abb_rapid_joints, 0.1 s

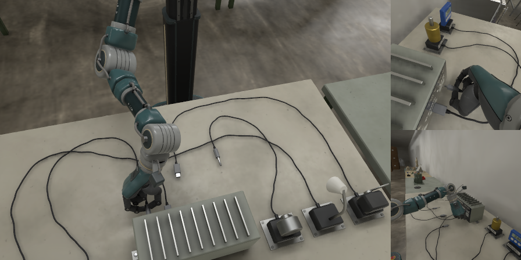R joints 33 29 -19 77 7 -90 117, 641 -350 41, 44 18 -88, -15 -95 -27, 2, tips 18 34 106, 20 57 108, 6 45 63, -10 42 56, -22 42 51. Torso joints 778. Base. Camera 896 -362 807, -49 24 -84, 35 93 6
MoveAbsJ [33.2,28.7,-19.2,76.8,6.8,-89.9,116.9], vmax, fine, tool0;
g_MoveTo 1.8;
Set_thumb [17.9,34.0,106.1];
Set_index [19.9,57.0,107.9];
Set_middle [6.5,44.5,62.9];
Set_ring [-10.1,42.5,55.9];
Set_little [-22.0,41.8,50.7];
Set_torso [777.7];
Set_base [0.0,0.0,0.0];

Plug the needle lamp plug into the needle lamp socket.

MoveAbsJ [34.4,28.3,-19.6,75.2,6.7,-90.3,116.2], vmax, fine, tool0;
g_MoveTo 0.0;
Set_thumb [18.8,42.6,101.4];
Set_index [20.7,47.2,102.4];
Set_middle [6.5,44.6,62.9];
Set_ring [-10.6,42.0,56.5];
Set_little [-21.6,41.8,50.6];
Set_base [-0.1,0.1,0.0];
